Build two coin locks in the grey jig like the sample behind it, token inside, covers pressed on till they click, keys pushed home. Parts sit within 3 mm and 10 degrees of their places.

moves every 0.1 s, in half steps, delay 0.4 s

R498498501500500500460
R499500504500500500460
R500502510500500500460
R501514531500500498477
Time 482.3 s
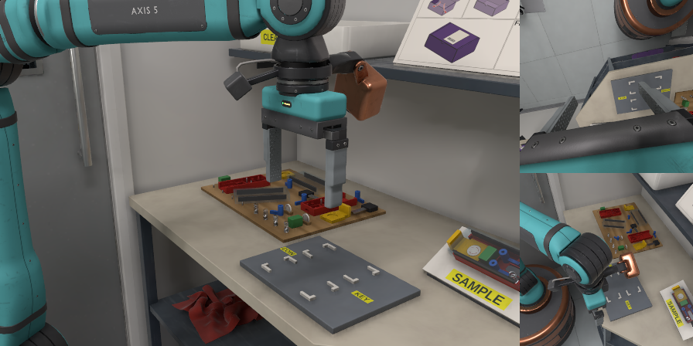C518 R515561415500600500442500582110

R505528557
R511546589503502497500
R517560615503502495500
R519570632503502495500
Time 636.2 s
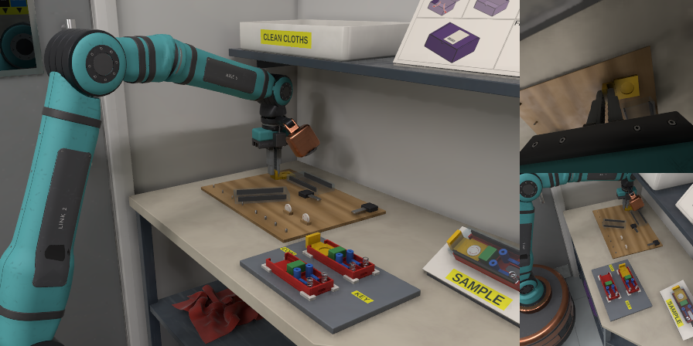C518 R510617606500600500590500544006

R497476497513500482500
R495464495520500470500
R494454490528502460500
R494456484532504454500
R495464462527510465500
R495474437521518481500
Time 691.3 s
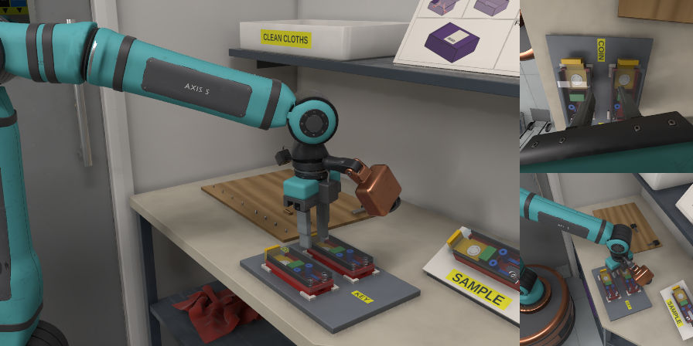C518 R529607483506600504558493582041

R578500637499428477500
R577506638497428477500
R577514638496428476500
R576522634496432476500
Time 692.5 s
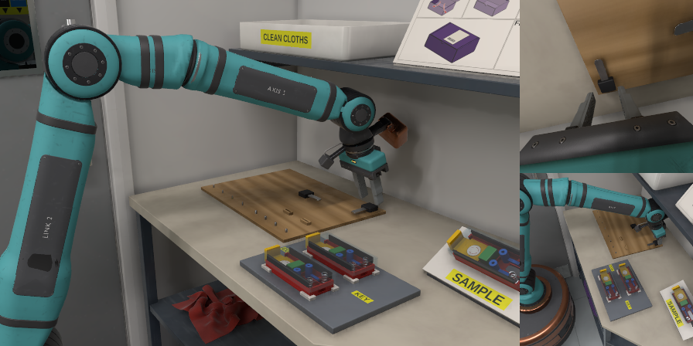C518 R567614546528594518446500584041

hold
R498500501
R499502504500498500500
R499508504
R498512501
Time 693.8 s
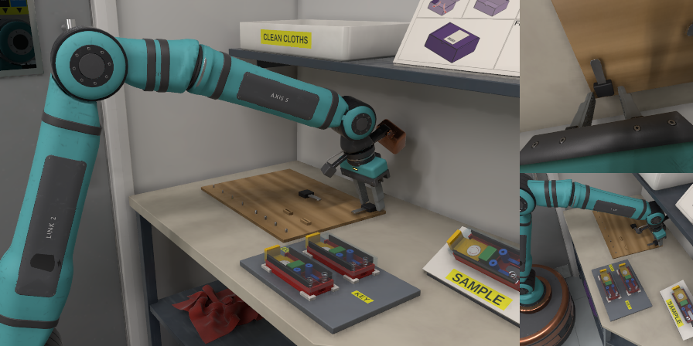C518 R567618547528594519444500583041

hold
hold
R498498501500500500492
hold
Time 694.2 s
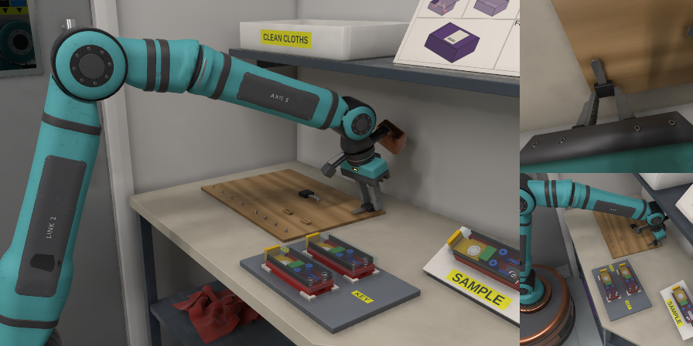C518 R567618548528594519444500583029

hold
R498490500
R498482500
R497472495
R497468489500504500500
R496472468500516502500
R492478440499528506500
R489482404498544508500
R487480375498556510500
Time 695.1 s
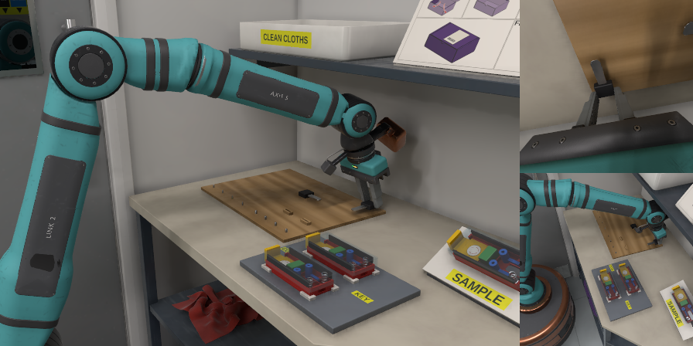C518 R567615547528594519444500583029

R485478358498564510500
R483478352496566509500
R483480350494568507500
R483480350495570505500
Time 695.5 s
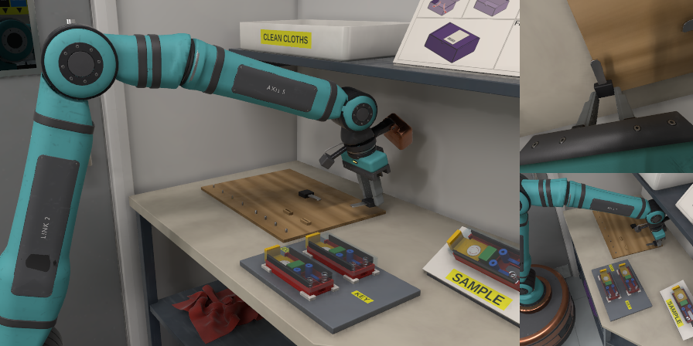C518 R566612535528595514461498592029

R483480350495570503500
R483482350494570501500
R483486350492568498500
R483490350491568496500
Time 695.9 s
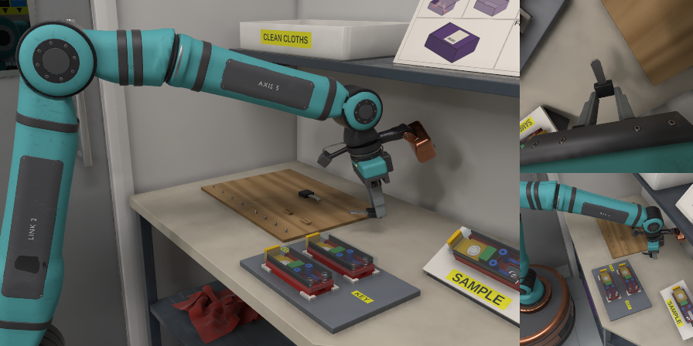C518 R563608509525597501502498600029

R483494350491568494500
R484498354492568492500
R485502371492560492500
R487504392492550492500
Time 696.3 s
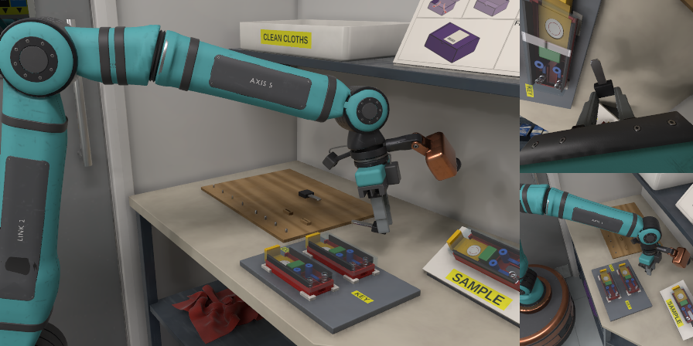C518 R560606481523597488544500590029

R489504427493534494500
R494504457497518495500
R496514483499508498500
R497526495
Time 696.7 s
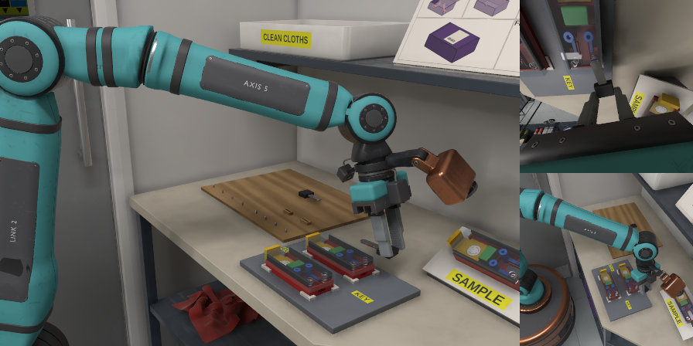C518 R558606456520595476576501565029

R498534500
R498534501
R498526500
R498516501
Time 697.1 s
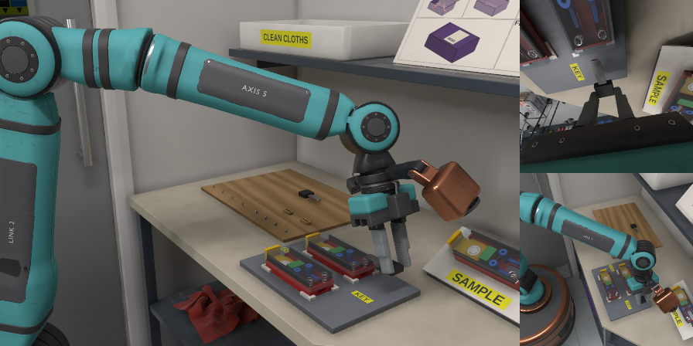C518 R557608448519594472583500555029

R498508500
hold
hold
hold
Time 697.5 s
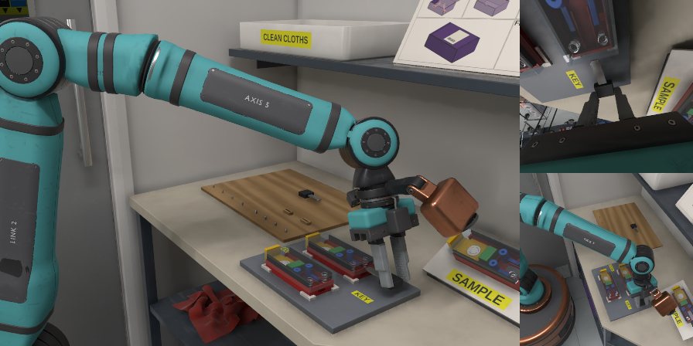C518 R557614448519594472583500555029

R498496501498500500500
R498498501495498497500
R498502501491498494500
R498504501488498491500
R496504501488498491500
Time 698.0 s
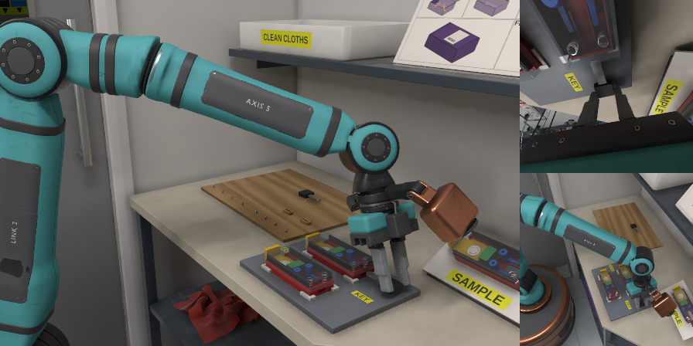C518 R557615448519594472583500555029

R495500505
R492498508497500497500
R491498510
R489498512
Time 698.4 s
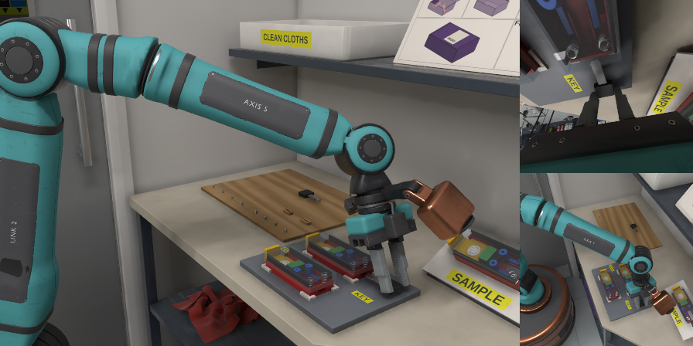C518 R557616449523591467583500556029

R489498512
R498496501
R498498500
hold
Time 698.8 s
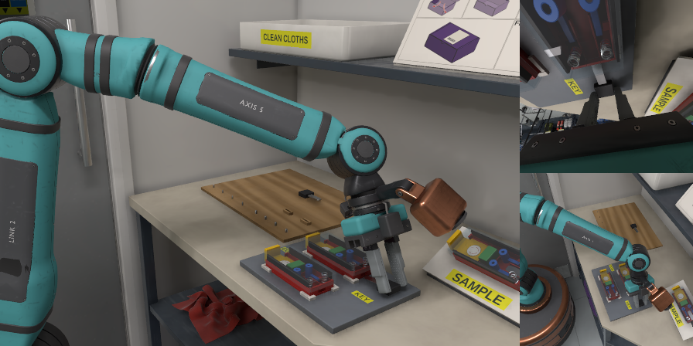C518 R556616450524590464583500556029

hold
hold
hold
hold
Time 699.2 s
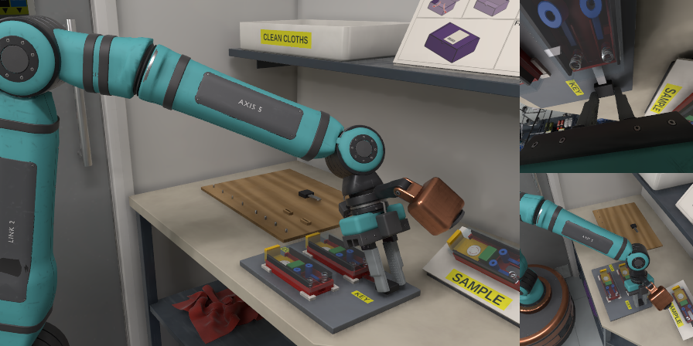C518 R556616450524590464583500556028

R499496498
R501494496
R501494494
R501492494
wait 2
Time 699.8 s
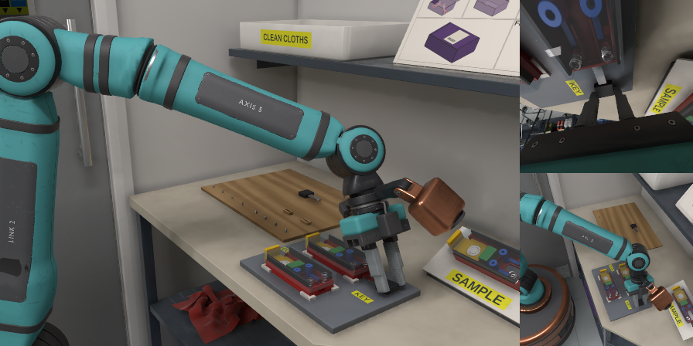C518 R556616450524590464583500556028

hold
hold
hold
hold
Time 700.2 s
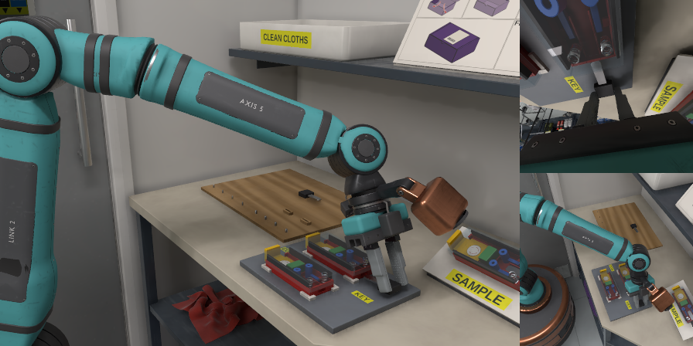C518 R557616449524590464583500556028

R500500500
R498502500
R498504501
R498504501
R498506501
R498498500
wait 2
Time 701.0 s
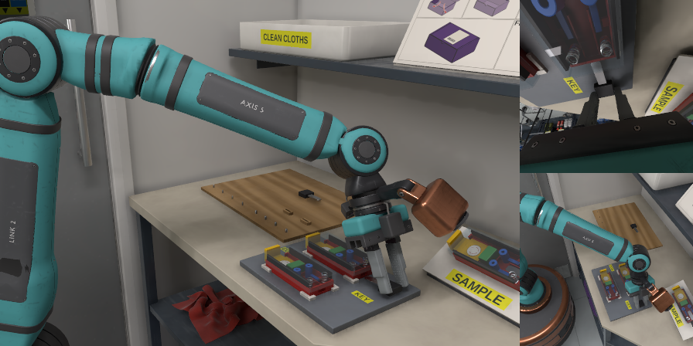C518 R557616449524590464583500556028

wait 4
R498496501
hold
R495496505
R492496508
R491496510
R491496512
R491498512
R498496501500500500500
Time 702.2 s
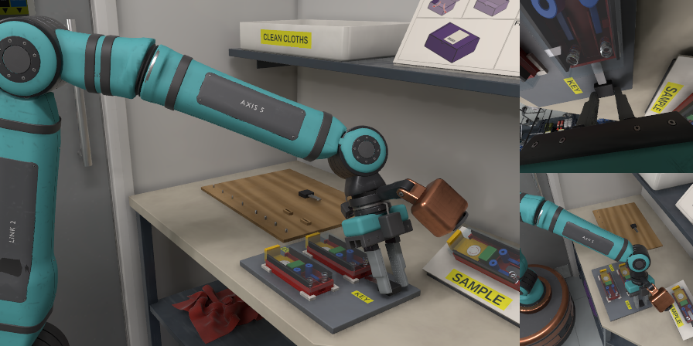C518 R557616449524590464583500556028

R498498500
hold
hold
hold
